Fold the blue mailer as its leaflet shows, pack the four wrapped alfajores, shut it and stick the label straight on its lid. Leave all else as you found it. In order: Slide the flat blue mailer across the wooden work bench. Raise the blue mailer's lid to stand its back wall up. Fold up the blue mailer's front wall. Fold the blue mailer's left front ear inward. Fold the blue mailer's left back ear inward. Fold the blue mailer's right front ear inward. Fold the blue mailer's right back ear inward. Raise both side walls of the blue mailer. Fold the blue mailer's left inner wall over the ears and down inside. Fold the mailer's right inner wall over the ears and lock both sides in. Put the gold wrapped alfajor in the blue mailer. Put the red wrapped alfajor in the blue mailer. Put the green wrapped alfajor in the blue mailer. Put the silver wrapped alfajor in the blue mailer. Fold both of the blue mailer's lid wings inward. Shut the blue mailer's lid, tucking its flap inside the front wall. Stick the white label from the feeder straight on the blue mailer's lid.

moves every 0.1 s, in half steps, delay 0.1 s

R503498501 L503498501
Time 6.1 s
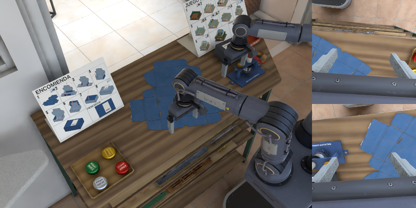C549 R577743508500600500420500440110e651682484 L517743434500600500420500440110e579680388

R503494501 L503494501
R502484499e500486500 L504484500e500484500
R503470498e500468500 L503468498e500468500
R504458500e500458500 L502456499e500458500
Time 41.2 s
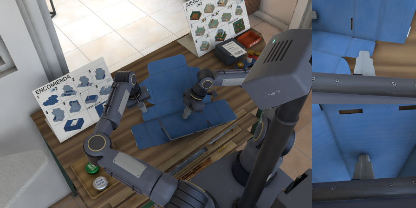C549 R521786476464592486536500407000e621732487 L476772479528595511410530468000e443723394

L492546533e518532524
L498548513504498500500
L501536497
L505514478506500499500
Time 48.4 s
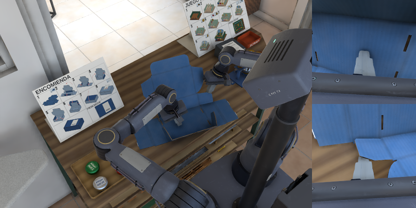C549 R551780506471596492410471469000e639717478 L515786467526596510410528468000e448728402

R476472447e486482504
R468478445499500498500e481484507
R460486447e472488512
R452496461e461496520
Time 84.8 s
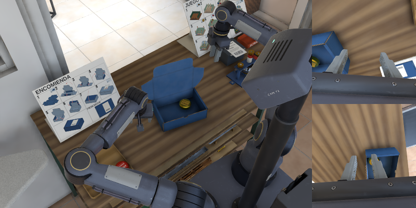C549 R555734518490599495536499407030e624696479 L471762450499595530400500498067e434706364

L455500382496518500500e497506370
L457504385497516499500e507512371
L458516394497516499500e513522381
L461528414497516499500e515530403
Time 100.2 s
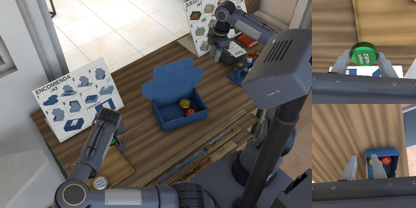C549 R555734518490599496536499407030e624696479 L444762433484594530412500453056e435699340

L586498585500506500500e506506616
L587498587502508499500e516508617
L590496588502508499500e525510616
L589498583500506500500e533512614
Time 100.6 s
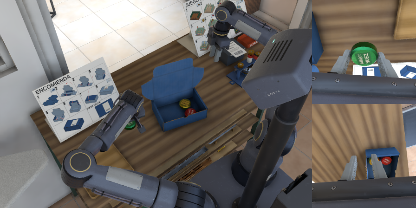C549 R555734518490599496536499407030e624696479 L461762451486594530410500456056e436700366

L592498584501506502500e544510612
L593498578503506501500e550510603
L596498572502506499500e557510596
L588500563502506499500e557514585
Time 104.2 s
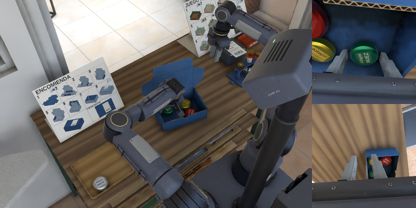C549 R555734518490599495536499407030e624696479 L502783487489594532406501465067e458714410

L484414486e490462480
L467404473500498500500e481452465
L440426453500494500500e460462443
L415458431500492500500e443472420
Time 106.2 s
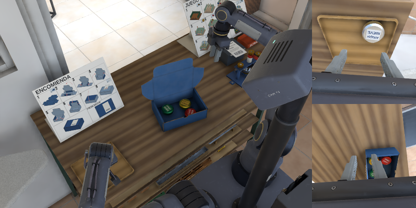C549 R555734518490599496536499407030e624696479 L435766396481594528418500443070e448698304

L491522482500494500500
hold
hold
hold
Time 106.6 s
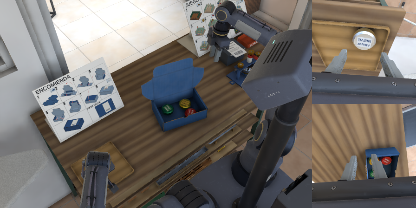C549 R555734518490599496536499407030e624696479 L433770393480594527420500440070e450701300

hold
hold
L501500502
hold
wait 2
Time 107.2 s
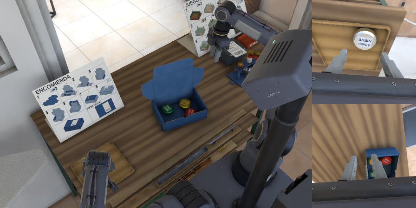C549 R555734518490599496536499407030e624696479 L433771393480594527420500440070e450701301

L502518499
L501538497
L501546497
L502544499e485530502
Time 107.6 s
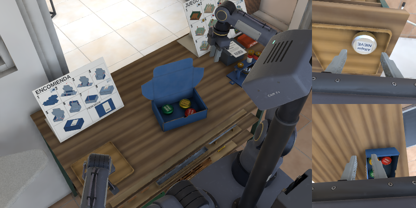C549 R555734518490599496536499407030e624696479 L433776393480594527420500440070e449702301

L502534499
L502524499
L502512499
hold
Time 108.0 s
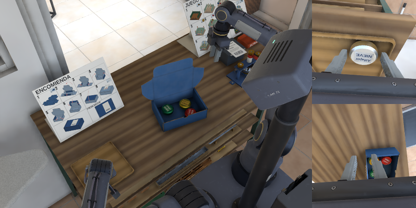C549 R555734518490599496536499407030e624696479 L433783393480594527420500440070e446707302

hold
L501498497500500500497
hold
L502498499
hold
L502498499500500500497
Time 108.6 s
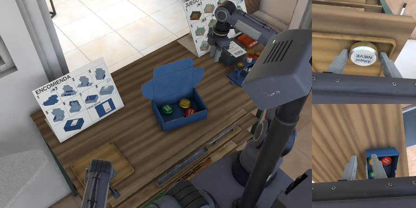C549 R555734518490599496536499407030e624696479 L433783393480594527420500440067e446708302

hold
L501498497500500500497
hold
L502500499500500500497
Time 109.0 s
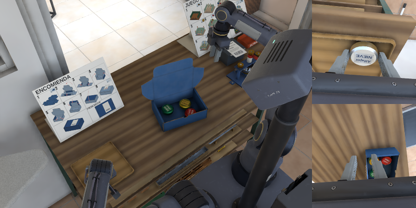C549 R555734518490599496536499407030e624696479 L433783393480594527420500440061e446708302

hold
L502498499500500500497
hold
hold
L502500499500500500497
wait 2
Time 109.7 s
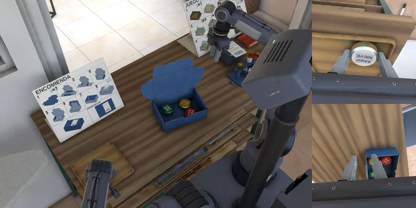C549 R555734518490599496536499407030e624696479 L433783393480594527420500440056e446707302

L500478500
L500456500
L505432504501502502500e515466498
L511420514501504502500e512464504
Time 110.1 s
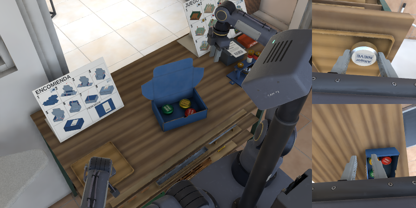C549 R555734518490599496536499407030e624696479 L433779393480594527420500440055e447704302

L531424542500506500500e493460535
L552440572500508500500e475462570
L566464591500508500500e461472597
L572486597500510500500e456486612
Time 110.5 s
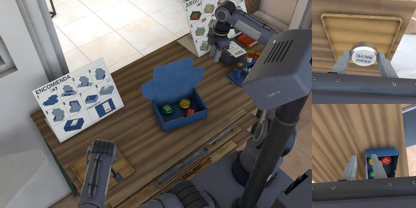C549 R555734518490599496536499407030e624696479 L440763403481594528418500443055e446696309

L574496600500510500500e458494622
L575498602502510499500e468500631
L574498600502510499500e478506631
L575498602502510499500e488510632
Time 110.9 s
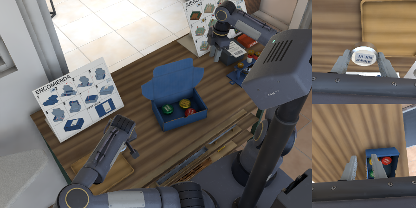C549 R555734518490599496536499407030e624696479 L455762425483594529414500449055e438694335

L575498602500510500500e499514635
L577498601500510500500e511516632
L580496594503510501500e523516625
L587496587503510501500e533514618
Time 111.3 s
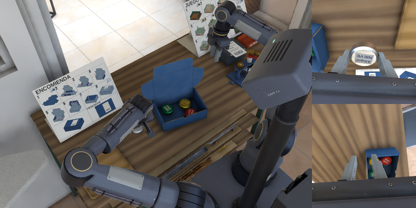C549 R555734518490599496536499407030e624696479 L471762447485594530411500455055e437696365

L596496572500508500500e541510608
L606498561502510499500e550508603
L601500545503510501500e548508585
L592504535502508499500e548510574
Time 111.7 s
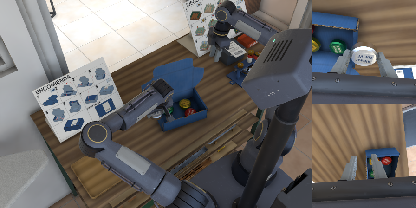C549 R555734518490599496536499407030e624696479 L489762463487594531408500461055e446698389

L569512528e539512556
L541518521e529514539
L518512510
L506502501
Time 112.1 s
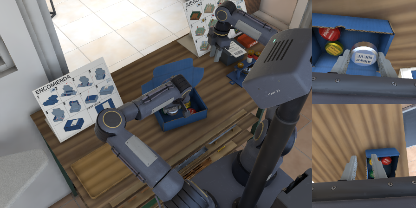C549 R556734518490599495536499407030e624696479 L507765472488594532406500465055e455701402

hold
hold
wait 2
L498498497
L497498495
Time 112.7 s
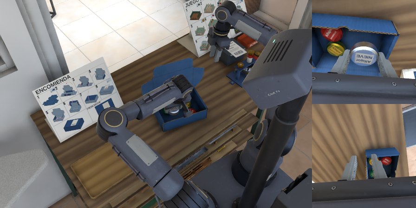C549 R555734518490599495536499407030e624696479 L508765472489594532406501465055e456701403

hold
hold
hold
L501520497
L501544497
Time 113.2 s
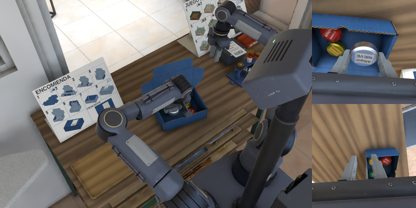C549 R555734518490599495536499407030e624696479 L508765472489594532406501465055e455701402

L499556498e495532510
L499556498e495534510
L501548497e499528510
L500536496e500520507
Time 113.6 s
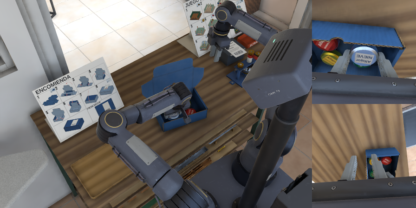C549 R555734518490599496536499407030e624696479 L508776472489594532406501465055e455707404

L501524497e498516504
L501516497500502500511
L501508497
hold
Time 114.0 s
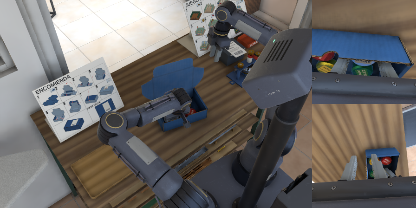C549 R555734518490599495536499407030e624696479 L508783472489594532406501465055e455710406

hold
hold
hold
R495498496 L498480497
R491500494e495488496 L498460497
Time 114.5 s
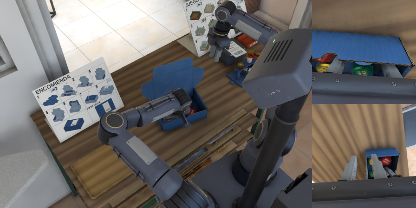C549 R555734518490599495536499407030e624696479 L508783472489594532406501466066e455710406

R488502491e493480493 L496438498
R485502488 L494426499500502500497
R483502487 L485412502501518502500e489464471
R481502488502502499503 L475412506503538501500e476478461
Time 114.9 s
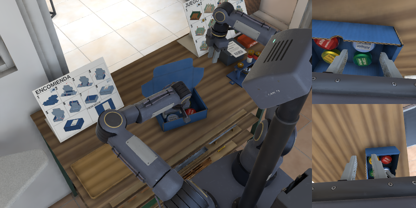C549 R553735517490599496536499407030e623693478 L507771472489594532406501466066e455704403

R479502489 L460414508502556499500e463494452
R481502488501500502504 L451420509502566499489e460504452
R481504488 L444424512503572498500e466514460
R481504488500500500500 L438426515504576500495e473520472
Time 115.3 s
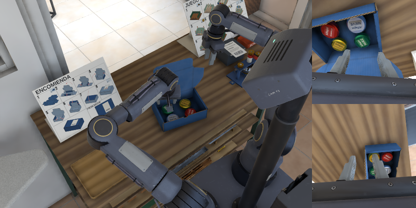C549 R549735515490599496535500406034e621693479 L500753474503594535400501504053e448701393

R481504488 L434432520504576500500e486524492
R481502488500500500503 L436442526503574501495e501522513
R484502489 L440460532503574501500e516522533
R486502490 L449476536504574500495e530520552
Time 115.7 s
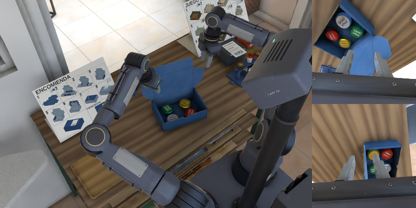C549 R545736513490599496535500406037e619693480 L487739478520593531414502551043e445705391

R490502492 L460492534504574500500e542516563
R491500494 L473502529504570502500e551510563
L488504515504542502500
R501498497500500500503 L497500502501514502500
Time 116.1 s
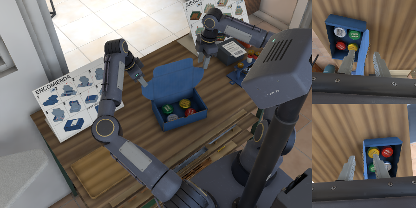C549 R542737512490599496535500406037e617693480 L477735485536592517454501589038e453709403

hold
R501498497
hold
hold
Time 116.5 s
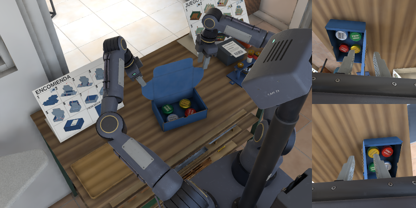C549 R542737512490599496535500406040e617693480 L476736487537592513465500594038e454709405

hold
R498520497500502500495 L499540498500500500496
R498540497500504500483 L498578497500500500484
R499542494503504501500 L499580494503500501500
R501530490507500503500 L502558492508500502500e473542484
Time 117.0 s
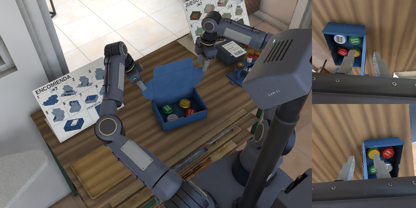C549 R542742512490599496534500406031e618695481 L476744487537592513465500594033e452713404

R504516491507500503500 L502532492
hold
R499498498
R499498498500500500477 L500498500500500500478
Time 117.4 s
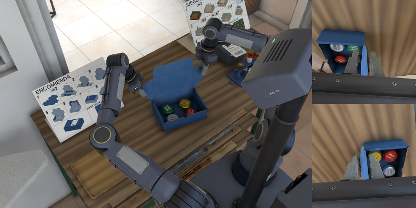C549 R542746511489599500533504406023e620696480 L476753486536592517465497594022e448719400

hold
L501498497
hold
hold
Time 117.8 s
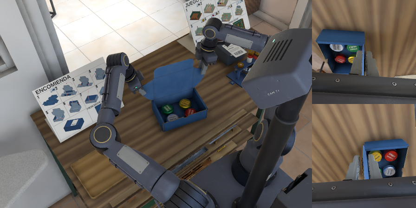C549 R542746511489599500533503406010e620696480 L476753486536592517465497594003e448719401

hold
hold
hold
R502498492500514500500 L504498491500484500500
R503498486501532502500 L507498484502468499500
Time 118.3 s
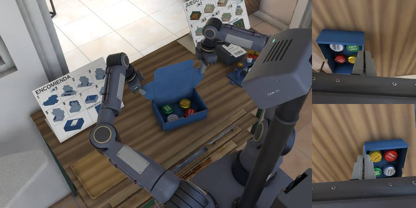C549 R542746511489599500532503405002e620696480 L476753486536592517464497593002e448719401

R503498479501550502500e513484487 L512500478503452498500
R502500473502560503500e514480484 L516500476503440498500
R500500469503564505500e512470478 L519500474506434499500
R497500469504566507500e509466476 L522502475508432497500
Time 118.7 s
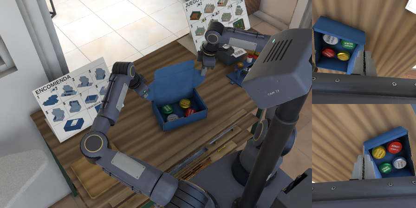C549 R543747507487599505500505400002e623692477 L478753482529591530435495576002e442717391

R496502467505566508500e504464476 L526502477511432498500e489474467
R494504468506568510500e500462474 L528504480512434497500e496468479
R492504468507566512500e496462474 L529506482514434496500e505464492
R491506466509566515500e490460473 L531506485516432495500e512466504
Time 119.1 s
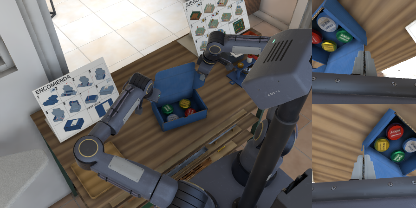C549 R542748500486597518446508416002e625683471 L484754477507587549404492528002e438711383

R489508467511566517500e488460472 L532508487519432493500e517472520
R487510468513564520500e481464477 L531510490521434492500e524482535
R487510471512564523500e478468480 L531510493524436490500e528494546
R487514471517560527500e475470483 L528514492530440491500e531504554
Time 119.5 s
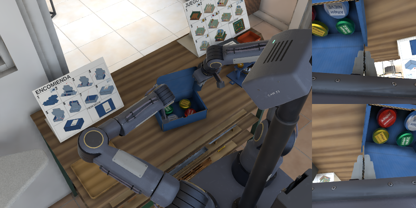C549 R539749494486594531415505447002e623674465 L490756475487580559401496483002e442705386

R498524471530536526500e481474481 L520522487538464500500e517518539
R510534468543512523500e484482489 L512530481545486512500e504534521
R514538470546498516500e476506515 L503532479544502518500e497542514
R513534475542492511500e467530542 L499528484538506519500e496544512
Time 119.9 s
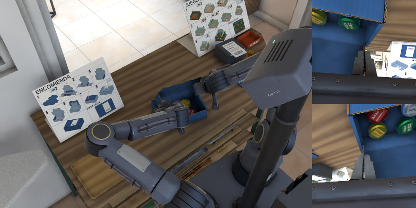C549 R539755487479578559404496472002e618668461 L495762472468556576410505458002e446709394

R508522486525494506500e476528536 L499516491522504512500
hold
hold
L500498500500500500500
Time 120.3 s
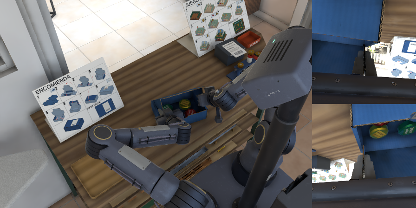C549 R540759485474567570405497468002e613672467 L495765471466543584408504461002e445715396

hold
hold
hold
hold
R499500498498500501514
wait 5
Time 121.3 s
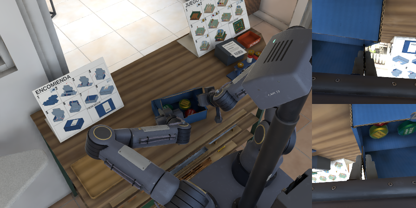C549 R540759485474567570405497468007e613672467 L494765471467543584408504461002e445715395

R503492493502498499500
R508482483501496494500
R513472475501496494500
R512468474 L501498497
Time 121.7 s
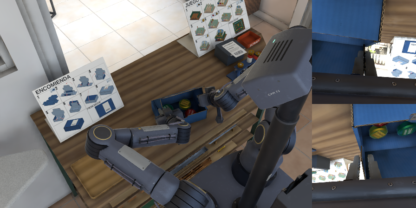C549 R541758483474567569406498466016e614670465 L494765471467543584408504461002e445715395

R522474482
R543484501
R549488510490498492508
R532484510477496479500
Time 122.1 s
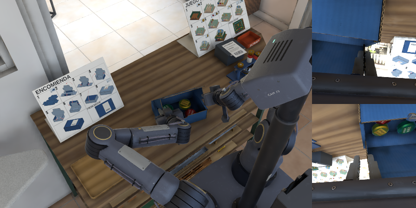C549 R547753481474567569406500466016e620662451 L494765471467543584408504461002e445715396

R515476509469494472516e503468425
R509472511463492471500e512498481
R513470513457490468510e518520533
R515470512453490466500e516540575
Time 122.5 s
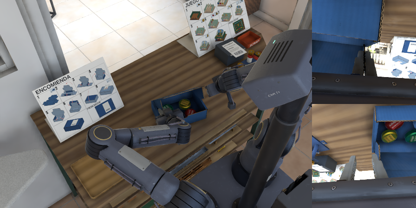C549 R551749483484582556408508462032e622655436 L494765471466543584408504461002e445715396

R514470508451490462506e501554600
R496468500458472470500e489556596
R465462493469446484506e484548576
R439458489474430495500e473548573
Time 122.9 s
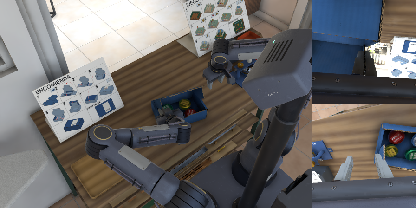C549 R553741486504598520417515446046e623665453 L494765471466543584408504461002e445715396

R422460487474428500506e453552579
R406474485473426502500e430560584
R397492486474426504508e411566581
R399510490474428504500e402570570
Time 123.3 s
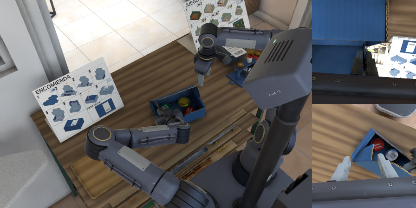C549 R538733484501600501457501410056e614675469 L493765471465542584409506459007e445715395

R418516492475430501506e404566555
R438514491478430502500e415542529
R455512492476430503500e424514507
R472506494482446502500e445506499
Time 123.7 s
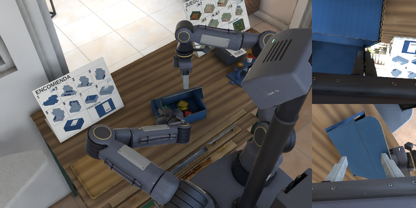C549 R520736483505598482510481402070e594688481 L494765471466543584408504461002e445715396

R489502497492476503500e475504501
hold
hold
R502498499502500499500
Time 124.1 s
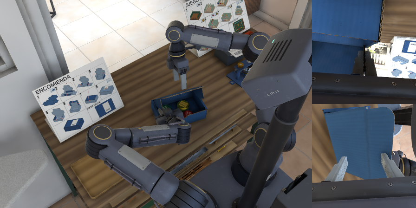C549 R516737482509596475534473410070e587689481 L494765471466543584408504461002e445715396

hold
R501500494
R504508488
R507514481
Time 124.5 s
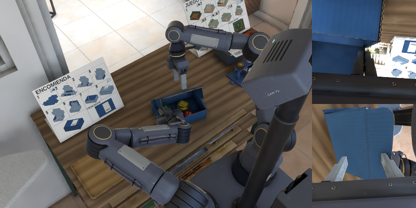C549 R516737482509596475534474410070e587689481 L494765471466543584408504461002e445715396

R509516480
R507518481
R507526481
R506532482
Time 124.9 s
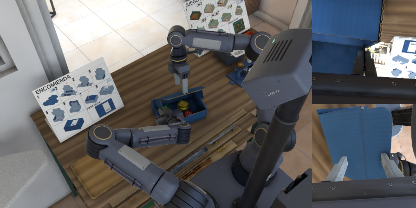C549 R517740479509597475534474410070e589689481 L494765471466542584408504461002e445715396

R503534486
R502534492503500501500
R501532497509500504500
R499530503519500507490e514502500
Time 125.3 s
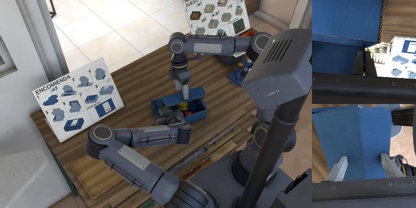C549 R518747476509596475533474409070e590690482 L494765471466542584408504461002e445715396

R498530508531500512500 L503494498497500499500
R498532513542500514477
R494524513546500516500
R496518509543500516490
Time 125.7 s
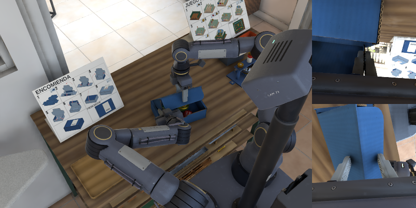C549 R517751478502600495535494406051e594687480 L494766471466543584408504461002e445715396

R496514512538500516487e515476486
R497510511531500512490e508486490
R496510509519500507490
R497510507
